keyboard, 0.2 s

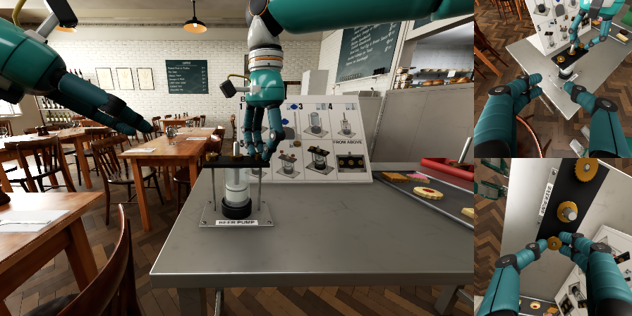R 50 92 339, 0 100 0, -41 0 91, 16, tips 0 -17 145, 12 17 146, -12 16 146. L -155 28 263, 55 60 59, 73 -1 -68, 33, tips 0 26 145, 12 -25 146, -12 -24 146. Base. Head 0 17. Camera 1085, 0 30 95, 100 0 0

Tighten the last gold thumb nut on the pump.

R> a1 w1 e25 x15 thumb 0 1 -1 index 0 -1 0 middle 0 -2 0
